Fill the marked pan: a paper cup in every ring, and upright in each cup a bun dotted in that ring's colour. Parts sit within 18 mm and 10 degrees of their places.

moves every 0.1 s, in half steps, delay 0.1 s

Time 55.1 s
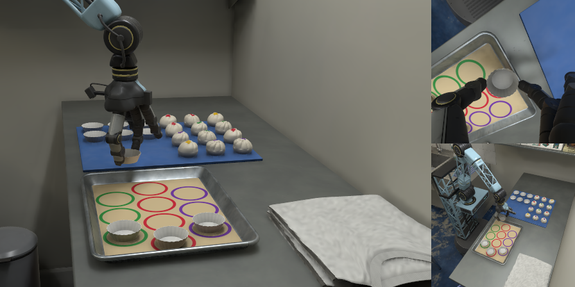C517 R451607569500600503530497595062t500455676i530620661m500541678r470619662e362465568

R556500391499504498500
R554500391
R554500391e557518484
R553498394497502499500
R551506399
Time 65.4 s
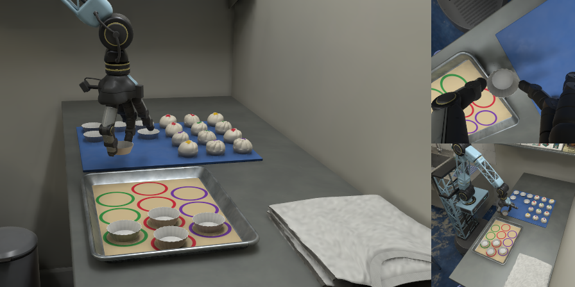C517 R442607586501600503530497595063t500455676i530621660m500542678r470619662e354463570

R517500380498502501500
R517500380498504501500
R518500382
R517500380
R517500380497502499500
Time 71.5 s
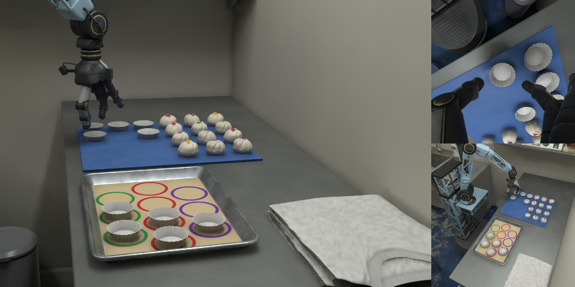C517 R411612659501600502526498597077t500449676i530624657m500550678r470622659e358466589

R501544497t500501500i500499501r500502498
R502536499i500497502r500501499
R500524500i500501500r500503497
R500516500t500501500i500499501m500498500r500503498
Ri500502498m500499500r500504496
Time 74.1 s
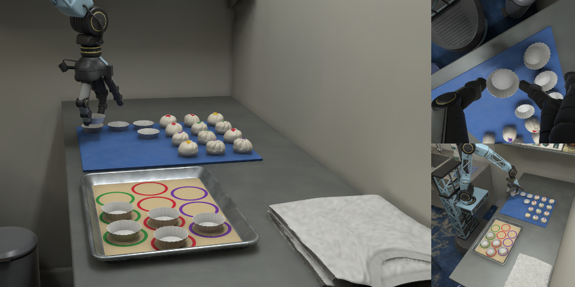C517 R411607658501600502525498597063t500455676i530619661m500541678r470619661e354465586

R541500442
R553498421
R564500407m500498499
R564500404498502501500
R566500403
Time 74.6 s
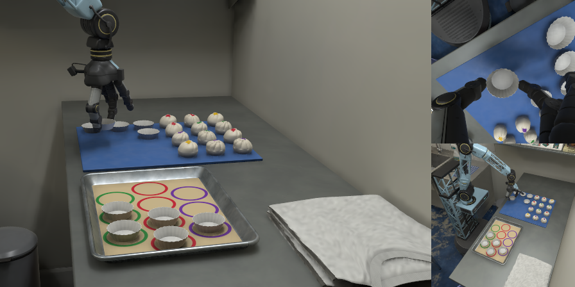C517 R424607639500600503526497597062t500455676i530619661m500541678r470619662e355464580

R566500403499502498500
R566500403499502498500
R566500403t500502500
R566500403497504499500m500499500
R565500401
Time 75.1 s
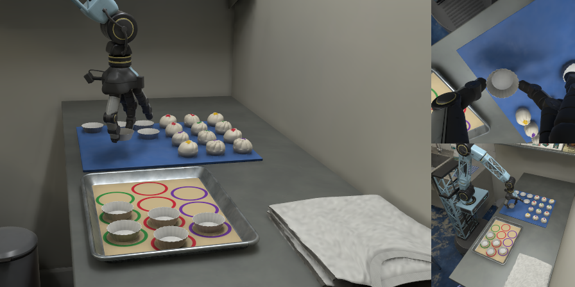C517 R443607612500600502528498596062t500455676i530619661m500541678r470619662e359465576

R564500404
R567500405500502500500t500501500
R564500404500504500500m500498500
R566500403499504498500t500501500
R564500404e539512492
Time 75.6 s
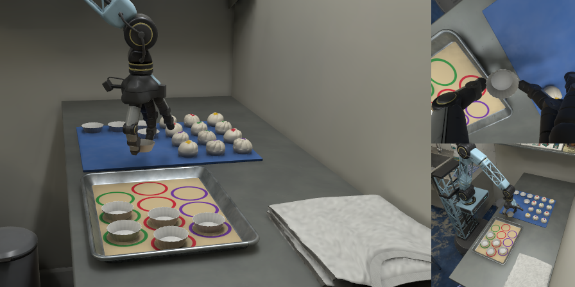C517 R458607591500600503530497595061t500456676i530619661m500540678r470619662e368467572

R566500403497502499500t500502500
R564498404497502499500
R566500403497504499500m500498500
R566500403
R564500404
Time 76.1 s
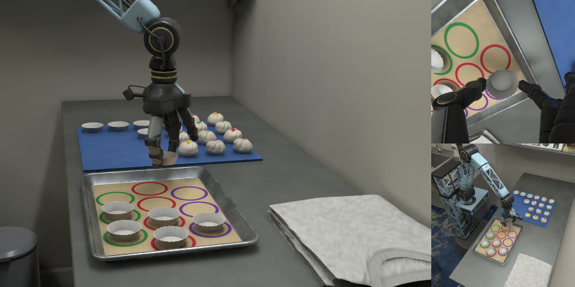C517 R475607566500600502532498595060t500456676i530619661m500540678r470619662e380471568

R564500404499502498500
R562502408
R557514416
R549528427
R534544448
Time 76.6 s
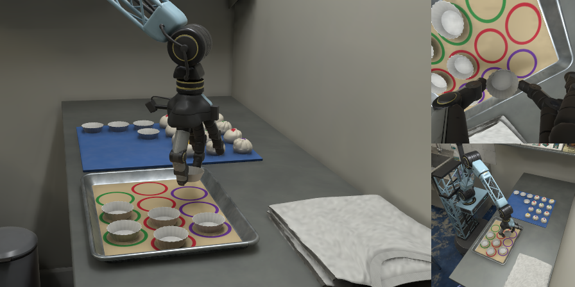C517 R491611543500600502533498594060t500456676i530619661m500540678r470619662e394478561

R522552467t500501500
R509550487m500499500
R505542496t500501500m500499500
R501532502t500501500m500499500
R499520503t500501500m500499500
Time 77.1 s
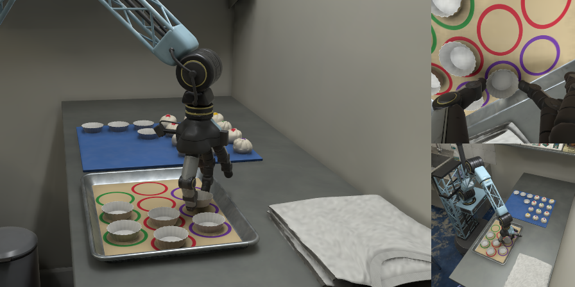C517 R493622540501600502533498594060t500456676i530619661m500540678r470619662e402483559

R498508501t500501500m500499500
Rt500501500
R500500500t500501500
Rt500501500
Rt500501500
Rt500496500m500503500
Rt500492500i500501499m500508500r500501499
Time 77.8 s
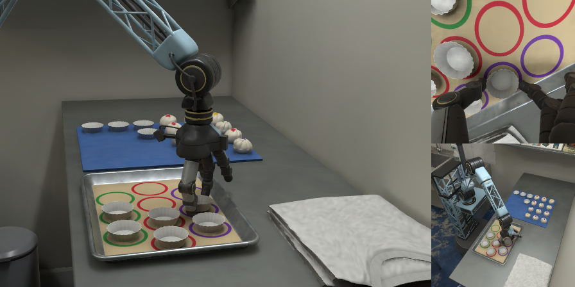C517 R493623540501600502533498594061t500456676i530619661m500541678r470619662e402483559

Rt500491500i500503498m500509500r500503497
Rt500495500i500504497m500506500r500504497
Rt500499500i500504497m500502500r500504497
hold
R500488500t500499500m500502500r500501499
R500470500i500501499
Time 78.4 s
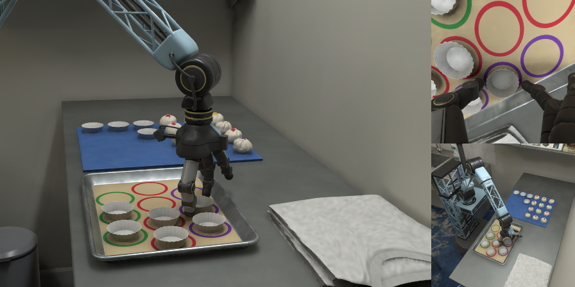C517 R493623540501600502533498594076t500449676i530624658m500549678r470624658e402483559

R496446511
R490424529
R481424556500494500500
R472446585500488500500
R466476603501482502500
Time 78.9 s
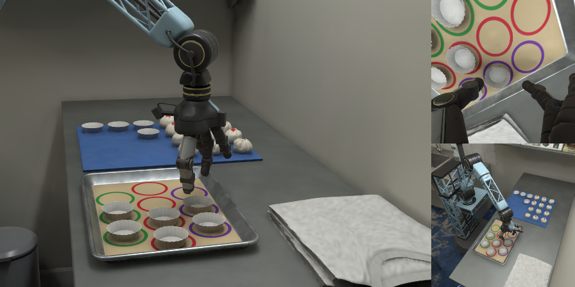C517 R490608548501600502531498595078t500448676i530624657m500550678r470624657e391476563

R465494611499478503500
R463498611499476503500
R464500613500474500500
R464500613500472500500
R464500613501470502500
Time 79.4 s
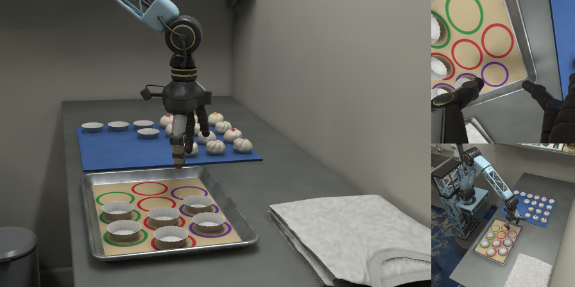C517 R480606578501600501508499600078t500448676i530624657m500550678r470624657e383472570

R464500613501468502500
R463500611503466501500e484494530
R463500611502464499500
R465500611500462500500
R463500611500462500500
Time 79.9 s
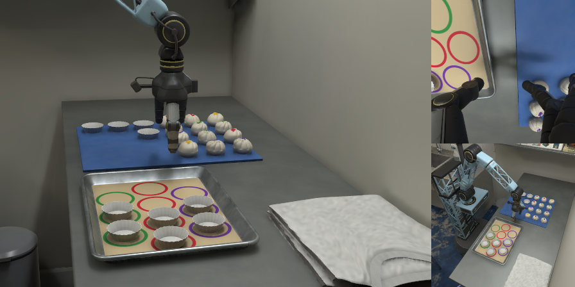C517 R471606607500600501478499597078t500448676i530624657m500550678r470624657e379471577

R464500613501464502500
R464500613501466502500
R465500611503466501500
R463500611502468499500
R463500611502470499500
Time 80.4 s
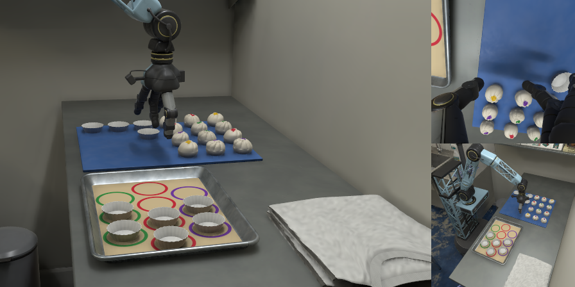C517 R462606632499600501452498588078t500448676i530624657m500550678r470624657e379472584

R464500613500474500500
R463500611501476502500
R464502609503478501500
R467508601503480501500
R475510581502484499500
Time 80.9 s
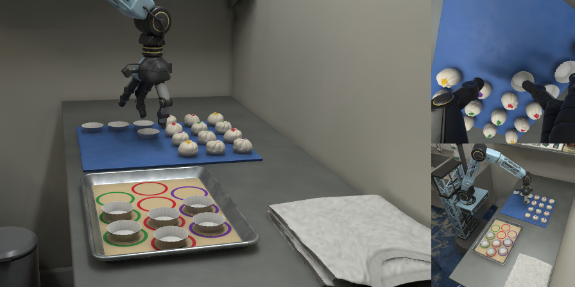C517 R453606660499600501434498575078t500448676i530624657m500550678r470624657e382475594

R482512555500490500500
R490510529500494500500
hold
hold
hold
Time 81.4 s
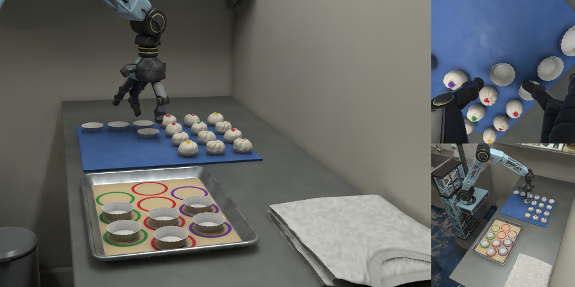C517 R449608670498600501428498570078t500448676i530624657m500550678r470624657e384477597

hold
R500512500
R502526499
R503540501
R503546501t500502500m500498500
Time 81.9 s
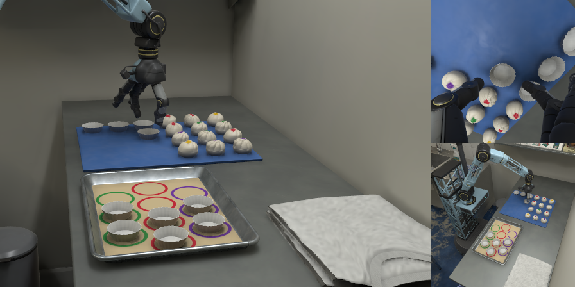C517 R450612670498600501429498570078t500448676i530624657m500550678r470624657e386478599

R500542500t500501500i500500501
R499536498i500498502r500498502
R500522500t500502500i500499500m500498500r500501500
R500514500t500501500i500499501r500499501
Ri500503497r500501499
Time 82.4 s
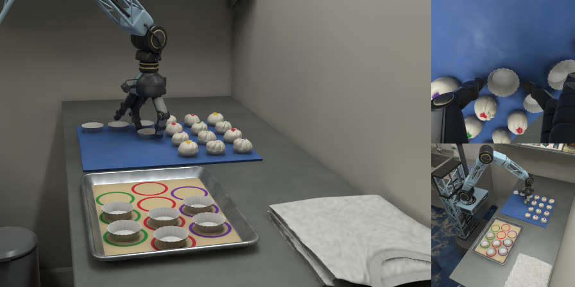C517 R450621670498600501429498570075t500450676i530621661m500548678r470625657e389481601

R500502500t500501500i500505496
hold
Rt500503500m500497500r500502498
Rt500505500i500501499m500495500
Rm500495500
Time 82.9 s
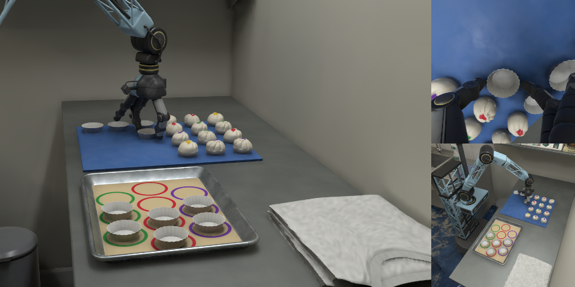C517 R450621670498600501429498570071t500451676i530625657m500546678r470623659e389481601

Rt500505500m500495500
Rt500501500m500499500
Ri500498502m500498499r500501499
R500494500i500497502
R500486500t500502499r500500499
R500468500i500498502m500498500r500501499
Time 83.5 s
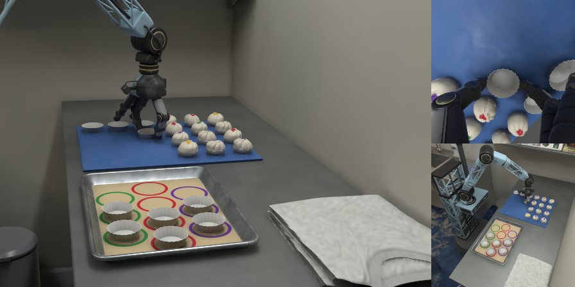C517 R450620670498600501429498570066t500454676i530621660m500543678r470620661e389480601

R499448498i500498502
R499438498t500501500
R499444498i500499501
R500464500i500499501e480490496
Rr500502498
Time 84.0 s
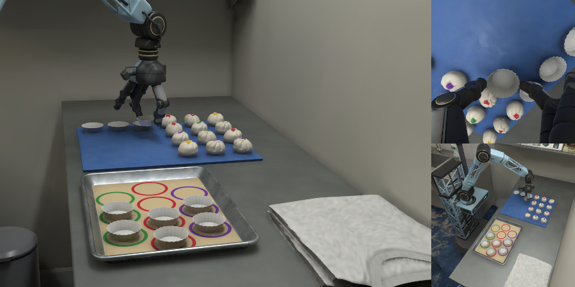C517 R450608670499600501428498570065t500454676i530621661m500543678r470619662e383477597

Ri500501499
R500500500
hold
Ri500499500
hold
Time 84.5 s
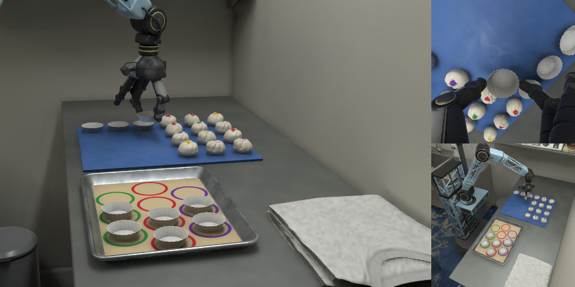C517 R450607670498600501429498570065t500454676i530621660m500543678r470617664e383477598

R502500490i500499501
R505500473
R509500445
R513500413i500499501
R514500393500498500500
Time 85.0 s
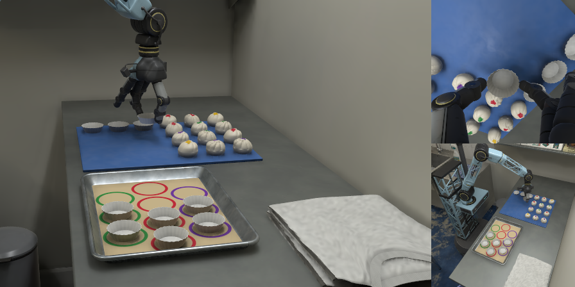C517 R451607660499600501428498570065t500454676i530620661m500543678r470617664e381475593

R515500381
R517500380500498500500i500501499
R517498380500498500500
R517500380i500500499
R517500380498498501500i500499500
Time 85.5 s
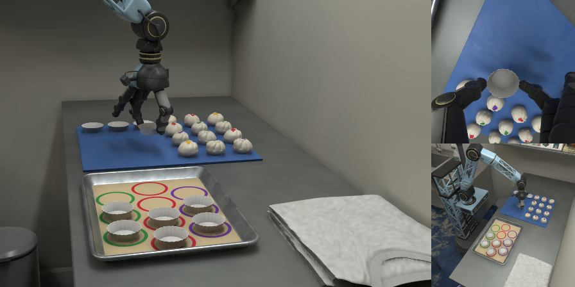C517 R456607631499600502427497568065t500454676i530620661m500543678r470617664e376470580

R517500380498496501500
R517498380
R517500380497498499500
R517500380497498499500
R517500380498496501500
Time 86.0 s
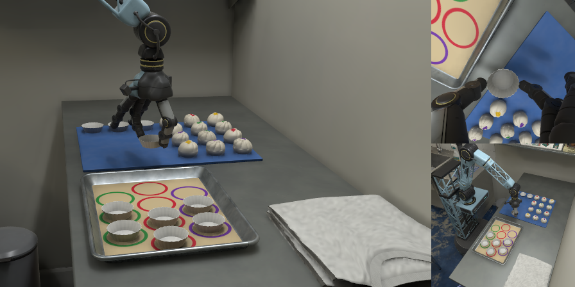C517 R460607600498600502425498566065t500454676i530619661m500543678r470617664e373468571

R517498380
R517500380500498500500
R517500380499498498500
R517500380497498499500
R517500380
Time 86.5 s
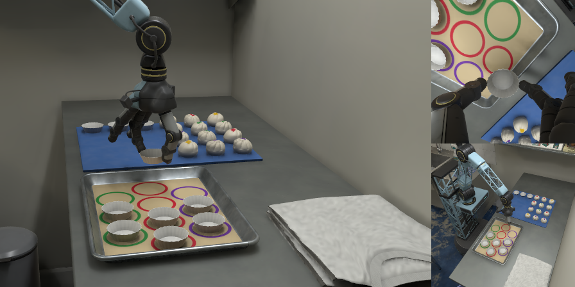C517 R465607570498600502424497565064t500454676i530619661m500543678r470617664e373468563

R517508389498498501500
R514518397
R512534419
R508548443t500502500
R503554470e536516491
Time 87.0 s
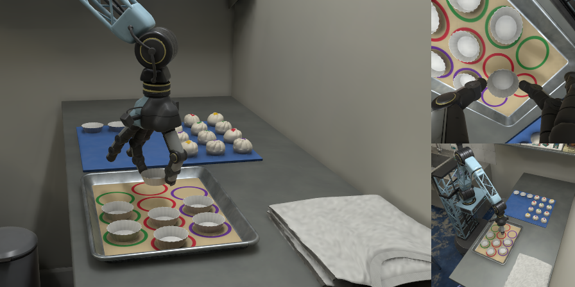C517 R468613547498600502423497564064t500455676i530619661m500543678r470617664e380471556

R503550488e530514499
R499540498m500498500e523510502
R500526500
R500516500
hold
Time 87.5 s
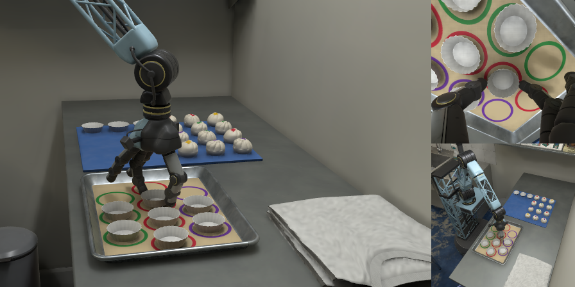C517 R469622545498600502423497564064t500455676i530619661m500542678r470617664e386474555

hold
hold
R500498500t500501500m500499500r500502498
Rt500499500m500501500r500501500
hold
Rm500501500r500501499
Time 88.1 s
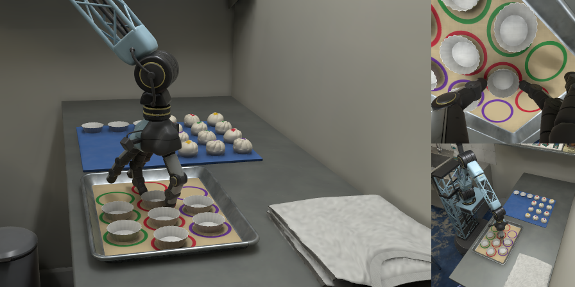C517 R469622546498600501423498564065t500455676i530619661m500543678r470617664e386474555

Rt500498500m500501500r500499501
R500496500t500499500r500498502
R500480500t500496500m500503500r500499501
R500460504t500494500i500502499m500506500r500504497
R494434521i500504497r500506495
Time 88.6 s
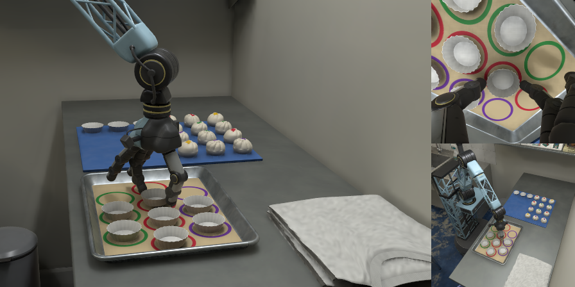C517 R469619546498600501423498564071t500451676i530620661m500546678r470617664e383473556

R487420542i500504497r500506495
R477434571500498500500r500505495
R470462595500496500500i500502498r500504496
R468486611r500504496
R465496615500496500500i500501499
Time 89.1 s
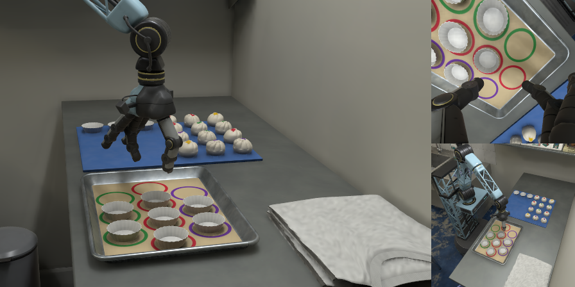C517 R462605567499600501422498563078t500448676i530624657m500549678r470620661e370467562

R464500613r500505496
R464500613501496502500r500505496
R466500612503496501500
R464500613503496501500r500501499
R466500612503496501500r500501499
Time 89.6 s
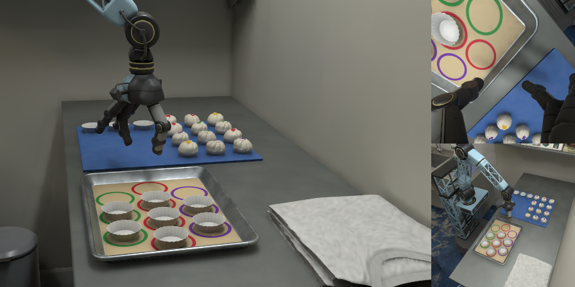C517 R454606593498600501420498560078t500448676i530624657m500550678r470624658e365466569

R467498614501494502500
R467500614501494502500
R464500613502494499500
R464500613502494499500
R466500612503494501500
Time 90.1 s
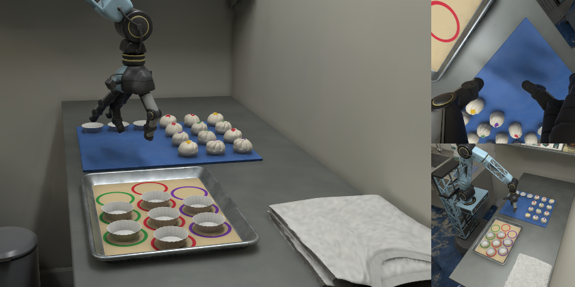C517 R444606621499600500417499556078t500448676i530624657m500550678r470623658e365466575

R466500612
R463502611501496502500
R464500613500494500500
R467500614
R466500612503496501500
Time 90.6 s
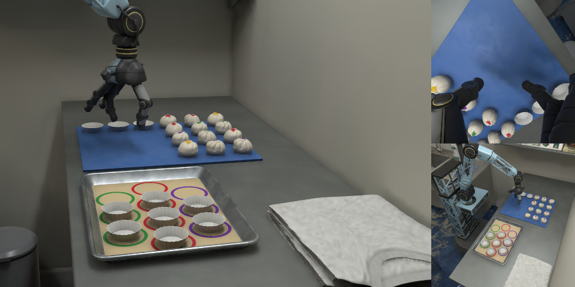C517 R436606650498600500415499553078t500448676i530624657m500550678r470623658e369468584

R464500613503496501500
R466500612
R465502611502496499500
R467504605502496499500
R470508595
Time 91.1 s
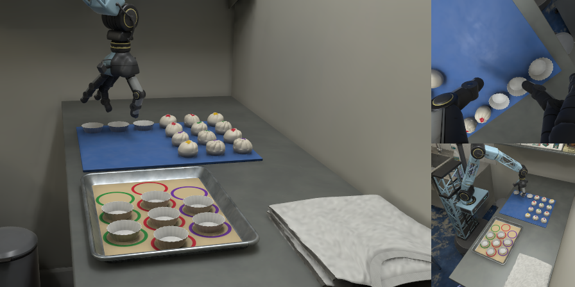C517 R427606678498600500414498550078t500448676i530624657m500550678r470623658e375473596

R478510569501498502500e511516541
R487512542
R494506519
R500504504502500499500
hold
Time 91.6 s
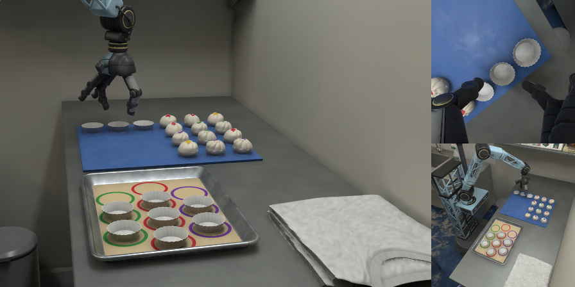C517 R423608688498600501413498550078t500448676i530624657m500550678r470623658e377476603

hold
hold
R500512500
R500526500
R500542500
R502546499t500502500m500498500
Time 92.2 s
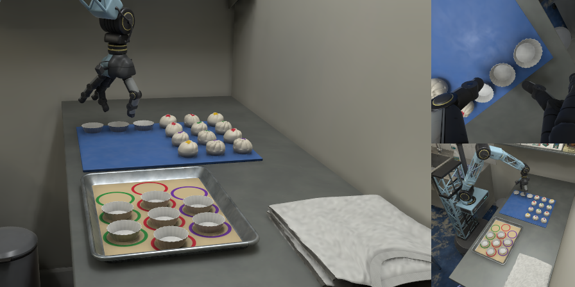C517 R423612688498600501413498550078t500448676i530624657m500550678r470623658e379477604

R502542499t500501500i500499501r500501499
R502534499i500497503r500499500
R499524498i500501500r500502498
R499516498t500502500i500499501m500498500r500502498
R500508500t500501500i500501499m500499500r500505496
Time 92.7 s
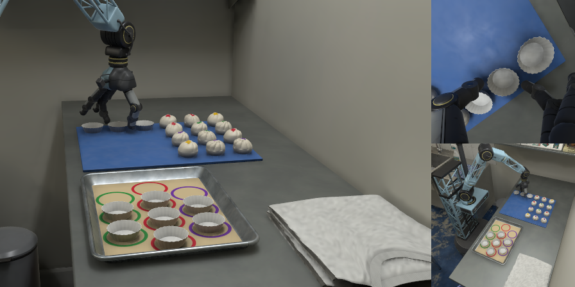C517 R423621688498600501413498549076t500449676i530625657m500548678r470620661e382479607

Rt500501500m500498500r500503497
Rt500501500i500504496m500499500r500504496
R500498500t500502500i500503497m500498500r500502498
Rt500505500m500495500
Rt500505500
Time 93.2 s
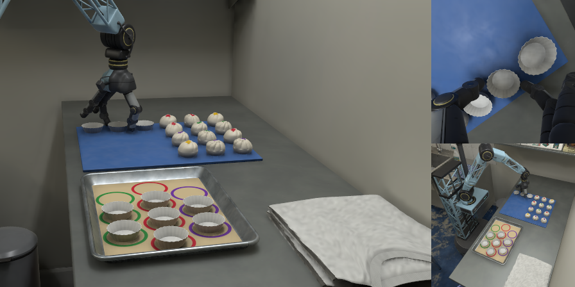C517 R423621688498600501413498549072t500450676i530621660m500546678r470625657e382479607

Rt500505500m500495500
Rt500505500m500495500
Rt500501500m500499500
R500498500i500503498m500498500r500497502
R500490500i500502498r500496503
R500478500i500501499r500496503
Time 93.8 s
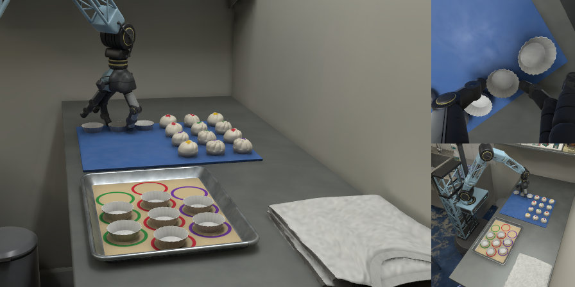C517 R423621688498600501413498549064t500454676i530622659m500542678r470622659e382479607

R499458498i500498501r500498502
R499442498t500502500i500497502
R500440500r500499501
R500452500r500499501
R500474500
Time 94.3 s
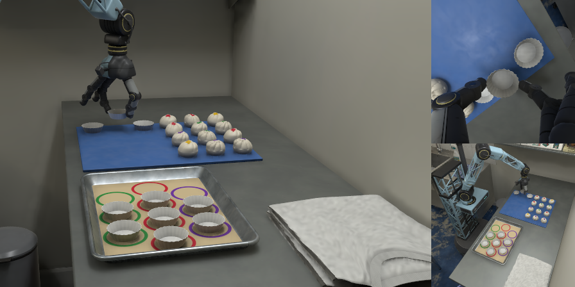C517 R423608688498600501413498550063t500455676i530619661m500542678r470620661e378476602

hold
hold
hold
hold
R503498483
R506498462m500497500
